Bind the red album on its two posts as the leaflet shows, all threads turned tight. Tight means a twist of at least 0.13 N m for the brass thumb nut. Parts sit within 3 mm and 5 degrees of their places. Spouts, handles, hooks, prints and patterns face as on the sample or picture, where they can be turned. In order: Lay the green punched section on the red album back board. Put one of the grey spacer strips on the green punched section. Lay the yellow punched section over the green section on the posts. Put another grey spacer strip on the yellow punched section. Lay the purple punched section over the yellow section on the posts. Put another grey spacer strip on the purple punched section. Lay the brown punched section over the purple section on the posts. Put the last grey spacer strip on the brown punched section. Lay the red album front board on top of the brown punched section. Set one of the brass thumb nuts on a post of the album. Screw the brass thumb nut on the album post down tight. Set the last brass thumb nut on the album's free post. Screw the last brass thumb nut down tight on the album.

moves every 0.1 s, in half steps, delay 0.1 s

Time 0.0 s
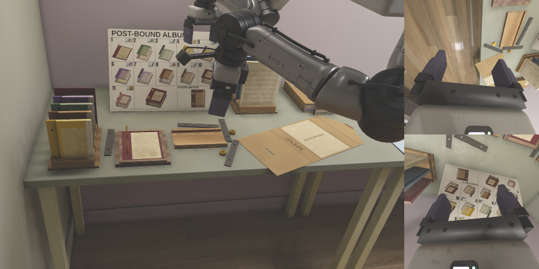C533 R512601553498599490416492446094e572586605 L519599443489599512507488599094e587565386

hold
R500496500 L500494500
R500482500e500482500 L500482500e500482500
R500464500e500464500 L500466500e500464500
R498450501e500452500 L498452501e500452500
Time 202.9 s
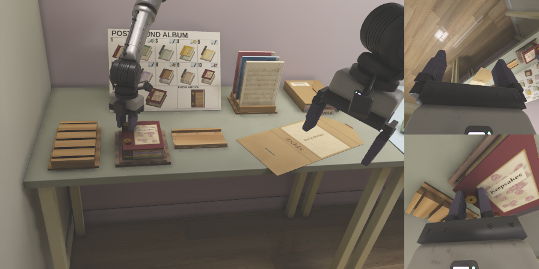C533 R457658501500600500598501480027e471556559 L562578373483599499426488566094e649544392

R500498500499384498500
R500498500499384498500
R500500500500384500500
R501500497500386500500
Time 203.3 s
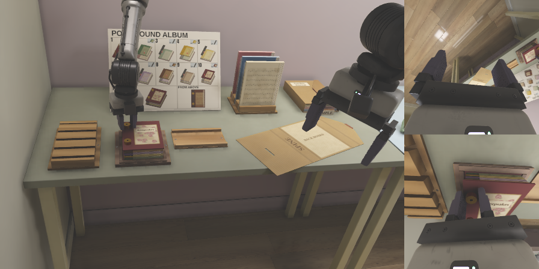C533 R457658501500600500587500549027e463551556 L562578373483599499426488566094e649544392

R500500500502384499500
R498500501502384499500
R499500498500384500500
R500500500499386498500
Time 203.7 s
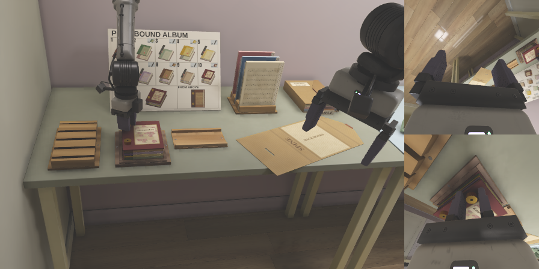C533 R457658500500600500513500599027e454546549 L562578373483599499426488566094e649544392

R502498499499386498500
R500498500500386500500
R500500500500384500500
R500500500502384499500
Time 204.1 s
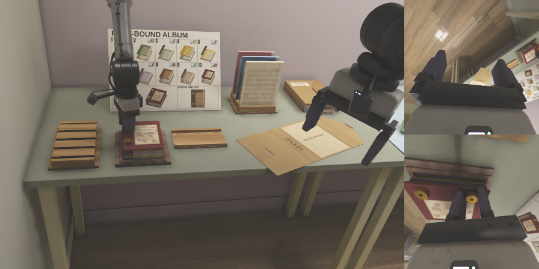C533 R457658500500600500437500578027e449543544 L562578373483599499426488566094e649544392

R500500500500384500500
R500500500500384500489
R500500500500384500500
R499500498500392500500e489490479
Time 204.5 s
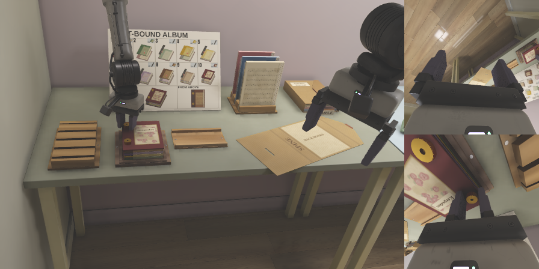C533 R457658501500600500401500517027e447541540 L562578373483599499426488566094e649544392

R500500500502430499500
R503500501502472499500
hold
hold
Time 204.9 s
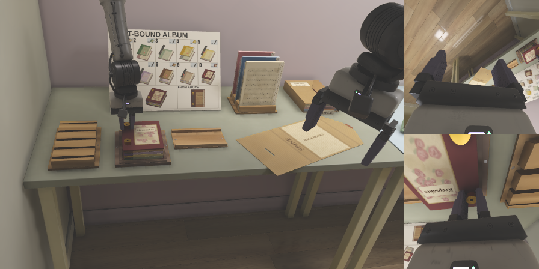C533 R457658500500600500403500476019e445539537 L562578373483599499426488566094e649544392

hold
R500500500
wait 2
R500500500500544500504e498500501
R500500500500590500500
R502500499500614500500
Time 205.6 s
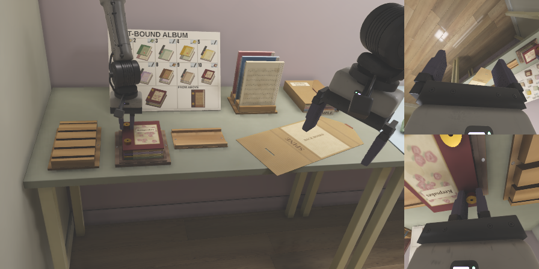C533 R457658500500600500400500505019e445540538 L562578373483599499426488566094e649544392

R502500499500616500500
R502500499498616501500e524516532
R502500499498616501500
R502500499500616500500
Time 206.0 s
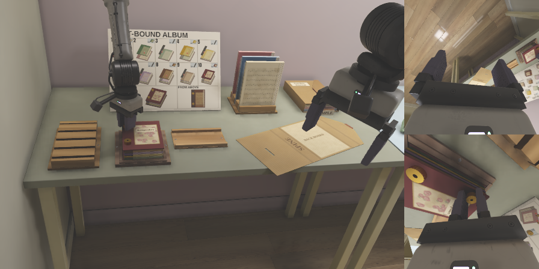C533 R457658500500600500436500577019e449543544 L562578373483599499426488566094e649544392

R502500499500616500500
R502500499500614500500
R502500499500614500500
R502500499501616502500
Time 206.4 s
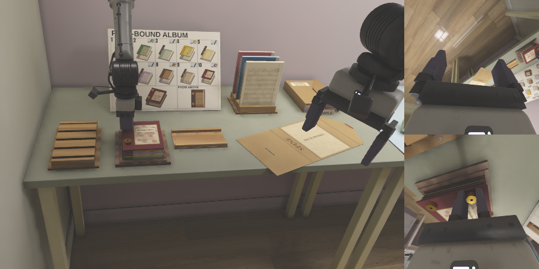C533 R457658500500600500502500600019e452545548 L562578373483599499426488566094e649544392

R502500499501616502500
R502500499500616500500
R502500499500616500500
R502500499500616500500
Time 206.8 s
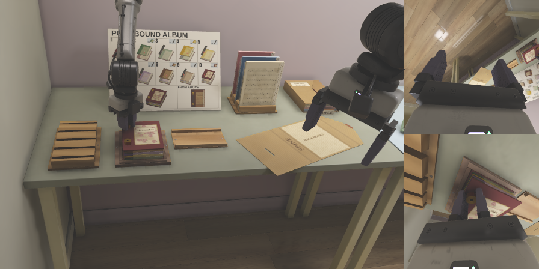C533 R457658500500600500581500558019e460549554 L562578373483599499426488566094e649544392

R502500499500614500500
R502500499500614500500e549530523
R502500499500616500500
R502500499500616500500
